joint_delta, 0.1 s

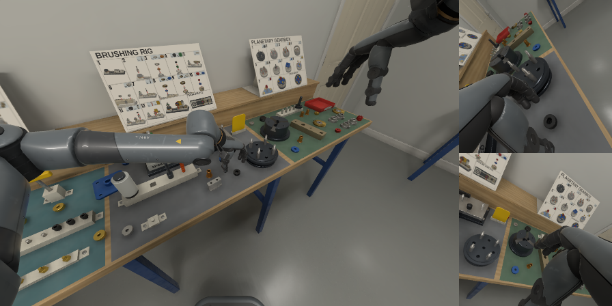R joints 87 102 -49 118 103 -81 34, 510 -291 1209, 0 0 -100, 99 17 0, 96, tips 17 -13 122, 29 106 123, 6 107 125, -18 107 121. L joints 82 60 -81 122 66 -50 42, 528 -15 933, 0 0 -100, -67 74 0, 65, tips 17 -8 124, 27 -89 125, 6 -90 125, -13 -40 66. Torso joints 580. Base. Head 0 42. Camera 134 0 1341, 74 0 -67, 0 -100 0

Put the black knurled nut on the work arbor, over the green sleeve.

R498501499502499504500500 L489471486472475510506482t499493500i499512500m500512500r500500499 T502 B500500500 E500500
